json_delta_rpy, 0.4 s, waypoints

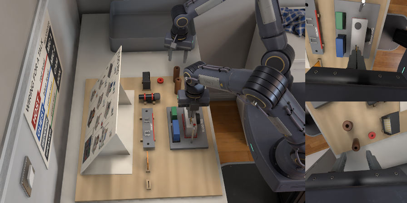R 430 -342 151, 0 0 -100, 96 -26 0, 52. L 404 -48 138, 0 0 -100, -100 0 0, 1. Base. Camera 597 826 1263, -3 -64 -77, -100 5 0

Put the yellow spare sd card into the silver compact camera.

{"left": {"position": {"x": 0.2, "y": 0.7, "z": -3.6}, "rotation": {"roll": -0.1, "pitch": 0.0, "yaw": 0.0}, "grip": 0.00}, "base": {"forward": -0.1, "left": -0.1, "turn_left": 0.0}}
